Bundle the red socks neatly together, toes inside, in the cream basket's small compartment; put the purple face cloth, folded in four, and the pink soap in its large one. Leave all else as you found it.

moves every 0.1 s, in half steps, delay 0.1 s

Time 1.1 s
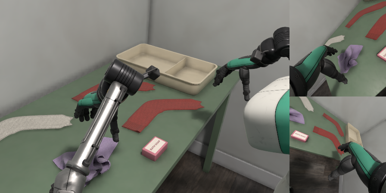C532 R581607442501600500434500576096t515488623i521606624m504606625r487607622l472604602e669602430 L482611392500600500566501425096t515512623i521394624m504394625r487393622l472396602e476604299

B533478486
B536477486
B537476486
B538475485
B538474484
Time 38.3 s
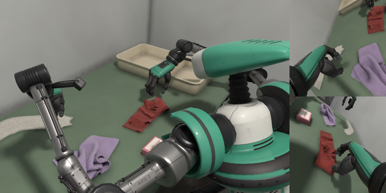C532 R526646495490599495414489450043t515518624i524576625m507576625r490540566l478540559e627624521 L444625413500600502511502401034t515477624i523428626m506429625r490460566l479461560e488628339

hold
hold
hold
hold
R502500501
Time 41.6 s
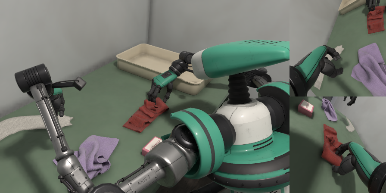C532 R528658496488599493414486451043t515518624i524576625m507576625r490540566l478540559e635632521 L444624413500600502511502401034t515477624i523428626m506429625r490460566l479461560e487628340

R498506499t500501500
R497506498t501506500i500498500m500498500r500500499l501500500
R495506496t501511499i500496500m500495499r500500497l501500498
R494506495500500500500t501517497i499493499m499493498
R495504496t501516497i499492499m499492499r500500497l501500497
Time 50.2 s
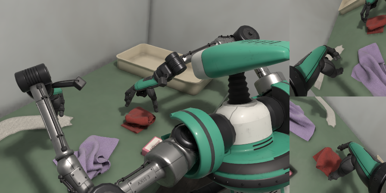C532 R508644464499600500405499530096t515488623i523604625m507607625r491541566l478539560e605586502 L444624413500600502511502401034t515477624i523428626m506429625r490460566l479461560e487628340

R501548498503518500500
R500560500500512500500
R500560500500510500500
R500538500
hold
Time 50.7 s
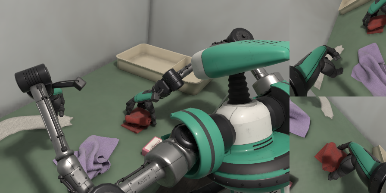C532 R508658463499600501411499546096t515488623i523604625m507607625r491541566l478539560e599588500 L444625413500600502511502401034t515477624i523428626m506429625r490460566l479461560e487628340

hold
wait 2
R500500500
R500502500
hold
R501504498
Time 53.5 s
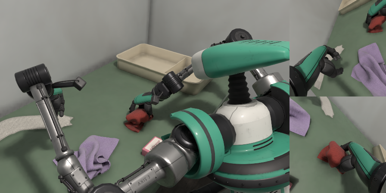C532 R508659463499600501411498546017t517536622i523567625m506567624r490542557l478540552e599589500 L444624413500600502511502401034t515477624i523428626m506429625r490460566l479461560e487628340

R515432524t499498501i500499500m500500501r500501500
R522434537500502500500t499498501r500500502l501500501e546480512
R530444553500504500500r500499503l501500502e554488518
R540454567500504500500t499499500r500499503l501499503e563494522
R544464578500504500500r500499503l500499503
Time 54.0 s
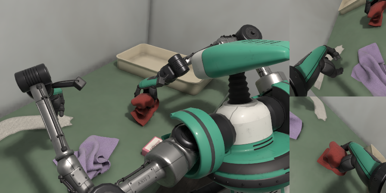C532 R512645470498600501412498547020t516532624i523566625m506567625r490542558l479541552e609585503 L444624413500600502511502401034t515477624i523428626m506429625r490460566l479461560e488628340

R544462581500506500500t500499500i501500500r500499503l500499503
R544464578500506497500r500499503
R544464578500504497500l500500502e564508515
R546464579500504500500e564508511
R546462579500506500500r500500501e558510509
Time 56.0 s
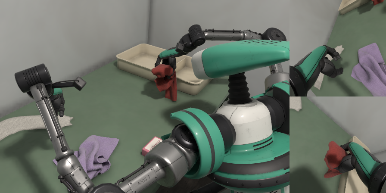C532 R532629505499600501416499554023t515529624i524566625m506567625r490540565l479540558e636589511 L444624413500600502511502401034t515477624i523428626m506429625r490460566l479461560e488628340

hold
hold
hold
hold
hold
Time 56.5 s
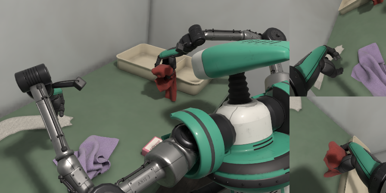C532 R532629505499600501416499554023t515529624i524566625m506567625r490540565l479540558e636589511 L444624413500600502511502401034t515477624i523428626m506429625r490460566l479461560e488628340

hold
hold
hold
hold
hold
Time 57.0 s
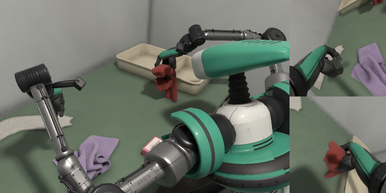C532 R532629505499600501416499554023t515529624i524566625m506567625r490540565l479540558e636589511 L444624413500600502511502401034t515477624i523428626m506429625r490460566l479461560e488628340

R522496537
R544494575
R553494592e557528508
R552492591502500501500e553522502
R551492588e546524502
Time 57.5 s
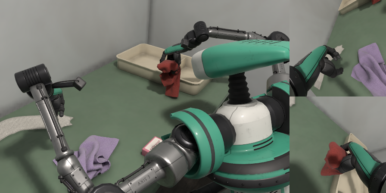C532 R539628518499600500416499554023t515529624i524566625m506567625r490540565l479540558e645593513 L444624413500600502511502401034t515477624i523428626m506429625r490460566l479461560e487628340

R550494587e542524501
R551502586
R550508580
R550524567
R550540557
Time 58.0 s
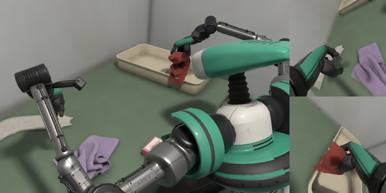C532 R553628541498600501416498554023t515529624i524566625m506567625r490540565l479540558e656601513 L444624413500600502511502401034t515477624i523428626m506429625r490460566l479461560e487628340

R548554549e539530494
R548558546e539526492
R548560543
R546558542
R539556534
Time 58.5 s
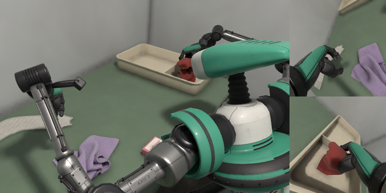C532 R566642555499600501416498554023t515529624i524566625m506567625r490540565l479540558e666609512 L444624413500600502511502401034t515477624i523428626m506429625r490460566l479461560e487628340

R530548527
R522544521
R516538515
R510524507
hold
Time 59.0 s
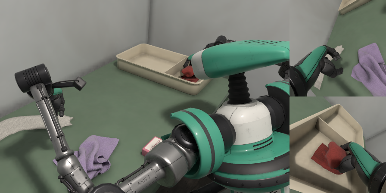C532 R574656562499600501416498554023t515529624i524566625m506567625r490540565l479540558e670615511 L444624413500600502511502401034t515477624i523428626m506429625r490460566l479461560e487628340

hold
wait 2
Ri500501500
Rt500495501i500506501m500506501
Rt500480502i500519502m500518502l500500501
Rt500470501i500528501m500528501r500500501
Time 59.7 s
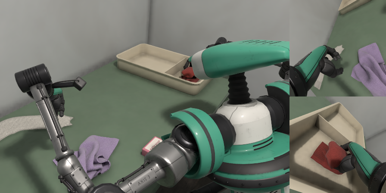C532 R574657562499600501416498554026t515528624i524568625m506569625r490540565l479540558e671616511 L444624413500600502511502401034t515477624i523428626m506429625r490460566l479461560e487628340

Rt500472499i500524499m500523499
Rt500479497
R500496500t500487497
R500466500t500498500
R498428499t500503501e494478501
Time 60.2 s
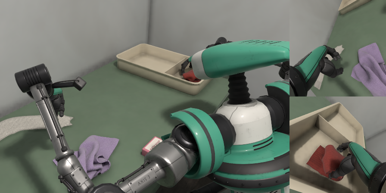C532 R574657562499600501416498554092t515491624i524598625m506598625r490540566l479540559e670616511 L444624413500600502511502401034t515477624i523428626m506429625r490460566l479461560e487628340

R497408498t500505501e488470499
R496406495i500498500m500498500e484468501 Li500501500
R485424484500496500500t500506500i500492500m500493500e480472503
R471442468500488500500t500511500i500488500m500488500e479478504 L501502498
R457466450500480500500t500511500i500488500m500488500e475480506 L501506496
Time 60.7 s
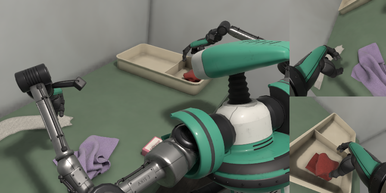C532 R572635561498600502415498553084t515496625i524595625m506595625r490540566l479540559e667608511 L444624413500600502511502401034t515477624i523429626m506429625r490460566l479461560e487628340

R444482435500474500500t500511500i500488500m500488500 L502506494
R435496426500470500500t500511500i500488500m500488500 L504506495
R430502423500468500500t500510500i500493500m500490500 L504506495500502500500
R430502423500470500500t500510500i500495500m500495500 L501506496
R432500421499470502500t500500499e457488510 L500506493
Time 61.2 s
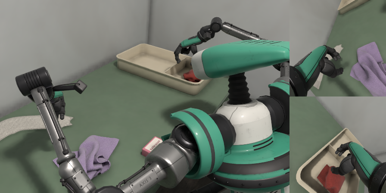C532 R557631544499600502405498531046t515514625i524576625m506575625r490540566l479540559e659605514 L445626412500600501510502401033t515478624i523429626m506429625r490460566l479461560e489629338

R432502421499470502500t500505499i499494499m500496499r500500499l500500499e454484508 L502506494
R432502421500470500500t500502500i500498500m500499500r500500501l500499500 L504508495
R432504421498470499500t500504500i500498500m500498500r499500500 L504510495
R432502421499468502500t500499500i500502500m500501500r500500501 L502510494
R436504419499472502500t500501500i500501500e439488502 L502510494
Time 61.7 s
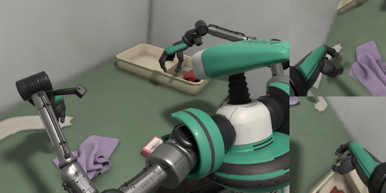C532 R538632522499600501400499503036t515520624i524571625m506572625r490540566l479539559e645602517 L445629410500600501510502401033t515478624i523429626m506429625r490460566l479461560e491630337

R438506419499478502500m500501500 L502510494501502498500
R440506417500484500500 L502512494
R441510416500490500500 L501514496
R441512416499492502500e440484487 L502514497
R442512414499492502500 L504514495
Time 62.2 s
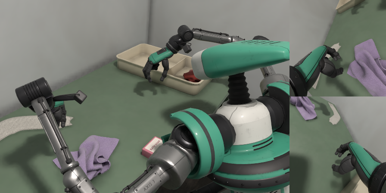C532 R521633500499600500401499484036t515521624i524572625m506573625r490540566l479539559e627599516 L446632409500600502509502400033t515478624i523429626m506429625r490460566l479461560e493631335

R443512412500494500500 L502516494
R443512412500494500500 L502518494
R442512414500492503500e430488470 L502518497500502500500
R444514415500492503500e435488466 L504518495
R445512414499492502500e429494462 L502518494
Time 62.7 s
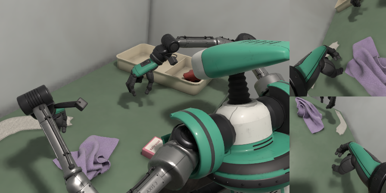C532 R505637476499600500403499477036t515521624i524572625m506573625r490540566l479539559e609596510 L446637408500600502509502400033t515478624i523429626m506429625r490460566l479461560e496631333

R445512414500494500500e430498457 L502518494
R447514410e434494451 L501518496
R450520410500502503500e438492446 L502520494
R454520411499510502500 L502518497
R458522409499516502500e443500440 L502520497500502503500
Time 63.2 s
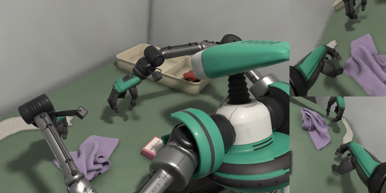C532 R490641452499600500404499473036t515521624i524572625m506573625r490540566l479539559e590594497 L446642407501600502509502400033t515478624i523429626m506429625r490460566l479461560e499633331

R461524408502518501500e444506435 L504522495
R463524410502518501500e450500427 L501522496500500500500
R474516438500514503500e468496446 L502514497
R491506476
R500500500 L502498501
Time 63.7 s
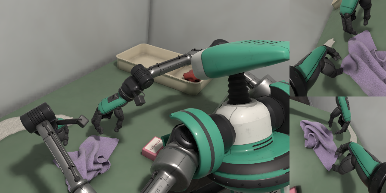C532 R480647430499600500401499487036t515521624i524572625m506573625r490540566l479539559e576594480 L447648406500600502508502400033t515478624i523429626m506429625r490460566l479461560e501634329

hold
hold
hold
hold
L500500500
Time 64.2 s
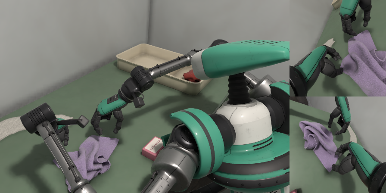C532 R480647429498600500401498488036t515521624i524572625m506573625r490540566l479539559e576594480 L447647406500600502508502400033t515478624i523429626m506429625r490460566l479461560e501634329

hold
L500500497
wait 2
R498520499e494516505 L502518501
R498540499498500499500e487534510 L502540501
R498550496e486542512 L502550501
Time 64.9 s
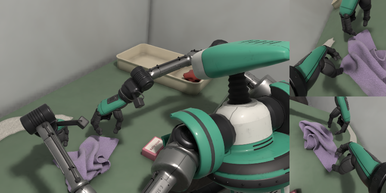C532 R480649430498600500401498488036t515521624i524572625m506573625r490540566l479539559e576595480 L447649406500600502508502400033t515478624i523429626m506429625r490460566l479461560e502634329

R497546498e488544513 L502546501
R500526497e491526508 L502524501
L501508498
hold
hold
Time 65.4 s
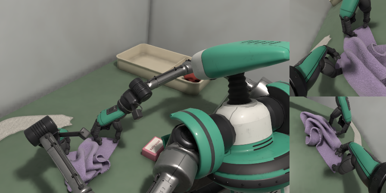C532 R480658429498600499401498488036t515521624i524572625m506573625r490540566l479539559e573604482 L447657406500600502508502400033t514478624i523430626m506429625r490460566l479461560e504636328

Li501499500
Lt501500501
R500502500
R499504502 L500504500
R499506502t499499500
Lm500500501
R500504500
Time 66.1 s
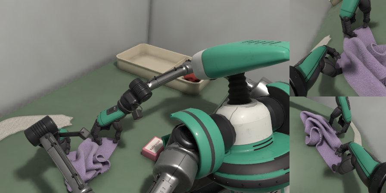C532 R480658429498600499401498487036t515521624i524572625m506573625r490540566l479539559e573604482 L447657406499600502508502400033t514477625i524429625m506429625r490460566l479461560e504635328

Rt499499501 L500504500i500499500
Lt502500500
Rm500500501 Li499499500
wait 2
Rt499503500i500498500m500497500 Lt501496500i500502500m500504500
Rt500506500i500496501m500494500 Lt500494500i500505500m500506500
Ri500496500 Lm500506500
Rt500506500i500494500m500494500 L498504499t500494500i500505500m500506500
Rt500506500i500493500m500494500 Lt500494500i500505500m500506500
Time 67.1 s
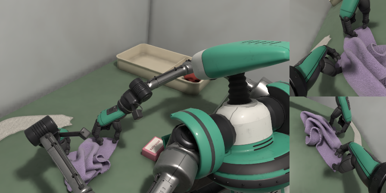C532 R480658429498600499401498488030t515524625i524570626m506568626r490540566l479539559e573604482 L447657406499600502508502400026t515474625i523432625m506434626r490460566l479461560e504635328

Rt500506500m500494500 Lt500494500i500505500m500506500
Rt500507500i500494500m500494500 Lt500494500i500505500m500506500
Rt500507499i500493499m500494499 Lt500493500i500505500m500506500
Rt500508499i500493499m500494499 Lt500493499i500505500m500506499
Rt500507499i500494500m500495500 Lt501493499i500505500m500506499
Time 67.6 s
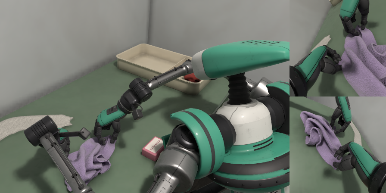C532 R480658429498600499401498488014t515532625i524561626m506559626r490540566l479539559e573604482 L447657406499600502508502400011t515467625i523439626m506443626r490460566l479461560e504635328

Ri500495500m500496500 Lt501493500i500506500m500506500
Rt500505500i499494500m500495500 Lt500494500i500506500m500505500
Rt500506500i499494500m500494500 Lt500492499i500506499m500506499
Rt500503499i499493498m500494499 Lt500497499i500507499m500502499
Rt500509497i499495498m500496498r500500499 Lt501491497i499503499m499505497r500500499
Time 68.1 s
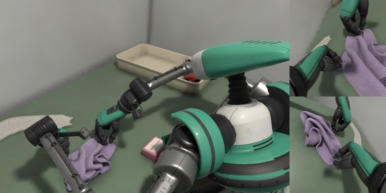C532 R480658429498600499401498488002t515536626i524553627m507554627r490540566l479539559e573604482 L447657406499600502508502400000t515461626i524448626m507448627r490460566l479461560e504635328

Rt501517495i498493498m499493496r500500497l500501498 Lt501484495i498505498m499508496r500500497l500500498
Rt502524492i497492497m499490495l501500497 Lt502478492i498507497m499511495l501500497
Rt502525491i497491496m499490495r500500497l501501497 Lt502478492i498508497r500500497
Rr500500497l501501497 Lt502480492m498511494r500500497l501499497
Rr500500497 Lr500500497
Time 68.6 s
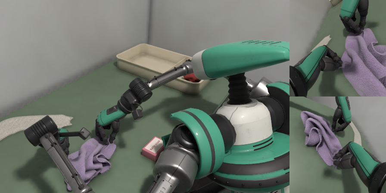C532 R480658429498600499401498488000t515537626i523551626m507553626r490540563l479539557e573604482 L447657406499600502508502400000t515456624i523452625m507451626r490460563l479461557e504636328

Rr500500497l500500498 Lr500500497l500500498
Rr500500497l500500498 Lr500500497l500500498
Rl500500498 Ll500500498
Rr500501497l500501498 L500498500i498507497m501508496r500500498
L498488499t502494497i499500499m502501498r500500501l500500501
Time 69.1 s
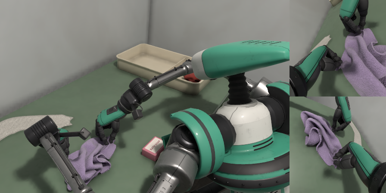C532 R480658429498600499401498488000t515537625i523552626m507553626r491540559l479540553e573604482 L447657406500600502508502400000t514454624i524451625m504452625r491460559l479460554e504636328

Rl500501499 L497478500t501511501i501488501m501488501r500500502l500501504
Rr499501499l500501499 L497470500t500523501i500485500m501479501r499500505l500501503
L500468500t499523501i501485500m500483500
Rr499502499 L500468500i499489500m500488500r500501503l500500502
L499470502m500494500r500500502
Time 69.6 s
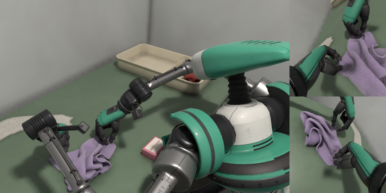C532 R480658429498600499401498488000t515537625i523552626m507553626r490542556l478542551e574604482 L447651406500600502508502400022t515472624i524435626m506435625r490460563l478461556e503634328

L499482502r500500502
L500494500l501500502
Lr500499501
Lr500499501
hold
hold
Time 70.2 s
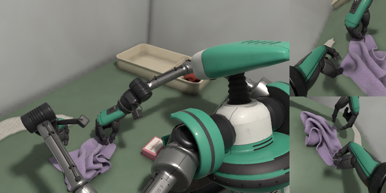C532 R480658429498600499401498488000t515537625i523552626m507553626r490543556l478542551e574604482 L447647406500600502508502400033t515478624i523429626m506429625r490460566l479461560e501633329

hold
L499502502
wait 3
L497504500500514500500i500499499
L497508500501528498500
L497510500501532498500i500499500
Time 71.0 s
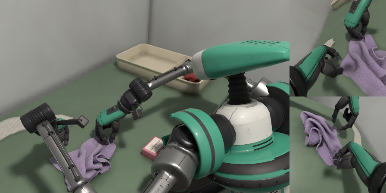C532 R480658429498600499401498488000t515537625i523552626m507553626r490543556l478542551e574604482 L447648406500600502504502400033t515478624i523429625m506429625r490460566l479461560e501633330

L497510500500532500500
L497512500500532500500e478502516
L497512500500532500500e477504518
L496510499498530499500
L497508500500530500500
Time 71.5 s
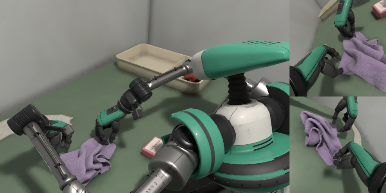C532 R480658429498600499401498488000t515537625i523552626m507553626r490543556l478542551e573604483 L446650406501600502477503403034t515478624i523428625m506429625r490460566l479461560e495634333

L497514500500532500500
L497518500500530500500
L497528500498522499500
L500536500498514499500
L500524500500508500500
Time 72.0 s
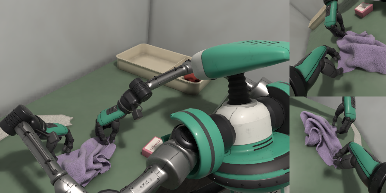C532 R480658429498600499401498488000t515537625i523552626m507553626r490543556l478542551e573604483 L445655406501600502449502414034t515478624i523428625m506429625r490460566l479461560e490632337

L500508500
Li501500500
hold
Lt500500501m501499501
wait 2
L500506500m500499500
hold
L498506499
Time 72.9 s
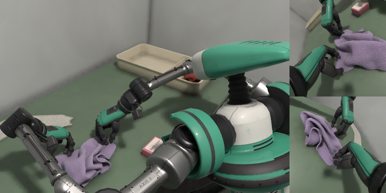C532 R480658429498600499401498488000t515537625i523552626m507553626r490543556l478542551e573604483 L446657406501600502446502416034t515477625i524429625m507428625r490460566l479461560e490632337

L498504499
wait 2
Lt500494500i500505500m500505500
L500506500
Lt500493499i500505500m500505500
Lt500493499i500505500m500505500
Li500505500m500505500
Li499506500m500505500
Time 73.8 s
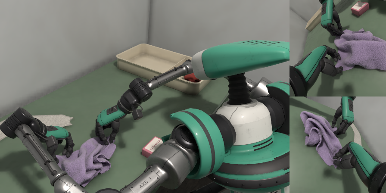C532 R480658429498600499401498488000t515537625i523552626m507553626r490543556l478542551e573604482 L446657406501600502446502416023t515472624i524434626m507434625r490460566l479461560e490632337

L498504499t500496500i499506500m500505500
Li500506500m500505500
Lt500496500i500506500m500505500
L500506500t500495500i500507500m500505500
Lt500495500i500507500m500506500
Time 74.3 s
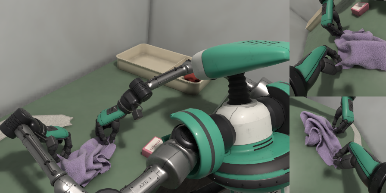C532 R480658429498600499401498488000t515537625i523552626m507553626r490543556l478542551e573604482 L446657406501600502446502416010t515467624i524442626m507442626r490460566l479461560e490632337

L498506499t500494500i500508499m500506500
Lt500493499i500508498m499507499
Lt500497499i499506498m499508499
L498506499t501491497m499505497
Lt502483495i497508497m499507496r500500498l500500498
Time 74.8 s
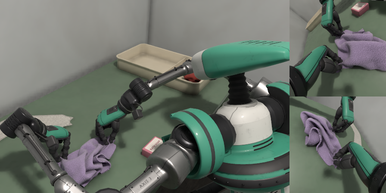C532 R480658429498600499401498488000t515537625i523552626m507553626r490543556l478542551e573604482 L446657406501600502446502416002t514466626i525450626m507448627r490460566l479461560e490632337

Lt503477492i496510496m499509494r500500497
Lt503477492m499510495r500500497l501500497
Lr500500497
Lr500500497l501499497
Lt503477492r500500497
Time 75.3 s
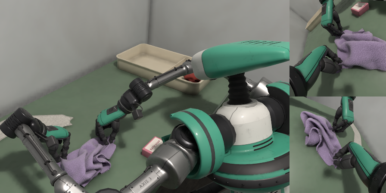C532 R480658429498600499401498488000t515537625i523552626m507553626r490543556l478542551e573604483 L446657406501600502446502416001t514465625i524450626m506449626r490460563l479461557e490632337

Lr500500497l500500498
Lr500499497l500500498
R499490504501498498500 L498490506l500500498
R499462514 L498466516r500499498l500499498
R502440531 L502444531500498503500
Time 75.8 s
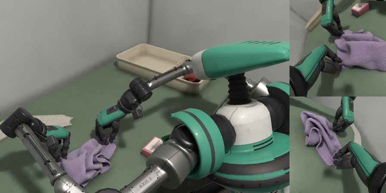C532 R480657429498600500401498487000t515537625i523552626m507553626r490543556l478542551e574604483 L446656407501600502446502416001t514465625i524450626m506449626r490459558l479460553e490632337

R508430546503502502500 L509434544502494504500r499499499l500499499
R513430560505504504500e532466524 L514432558505490504500r499499499l500499499
R516432572506504505500 L518434569506488505500
R517434580507504508500 L521434576508486506500r500499499
R519436584507506508500t502523492 L521436578510484507500
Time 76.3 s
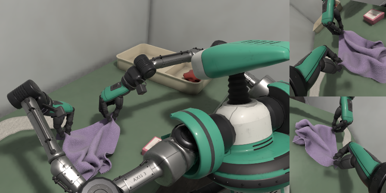C532 R482640443496600503401496489000t515537625i523552626m507553626r490543556l478542551e581597488 L448640420498600504451503413001t514465625i524450625m506449626r490458556l478458551e484629344

R519434584508506506500e544474528 L521434578510484507500
R519434582508506506500e547462518 L521434576510486507500
R519434582508506506500e545464514 L520436577510486507500
R516434582508506506500e536486519 L518436579508486506500
R512438584508506506500 L516438579510484507500
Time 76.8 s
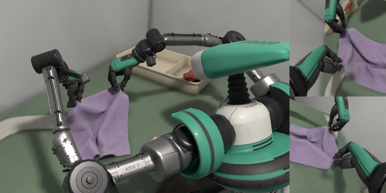C532 R486622466489599511401490494000t515538626i524552626m507553626r490543556l478542551e593589496 L453622441491599511464507407001t513465625i524451625m506449626r490457556l478458551e476624354

R508440586507506508500 L512442581511484506500
R504442588508506509500 L506444582512484507500
R500444590510506510500 L503444582512484507500
R496446592510506510500e510496503 L499446584515484506500e488470559
R493448592509506512500e506496499 L496448585515484506500e490468557
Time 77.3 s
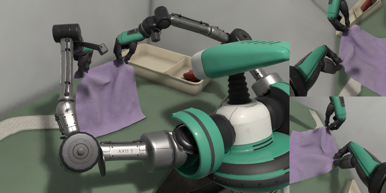C532 R488606490483597519401483499000t515538625i524552626m507553626r490543556l478542551e598589500 L455606463483597518477514404001t513465625i524451625m506448626r490457556l478458551e469617371

R492448591509506512500e497498498 L494448585515484506500e497468560
R492448591509506512500e492500494 L492452587515484506500
R492448591509506512500 L491450586515484506500
R490450593509508512500 L492450584515482506500
R493462572508506509500e480496480 L495462566512486507500
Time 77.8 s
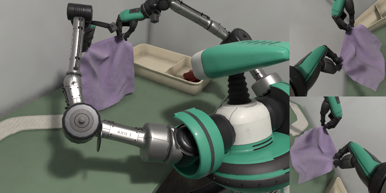C532 R485591516475593527404473502000t514538625i524552626m507553627r490543556l478542551e597588498 L453592487476593528491526404001t512465625i524451625m506448626r490457556l478458551e468608389

R498482533e493494490 L497482530
R499492504
hold
hold
hold
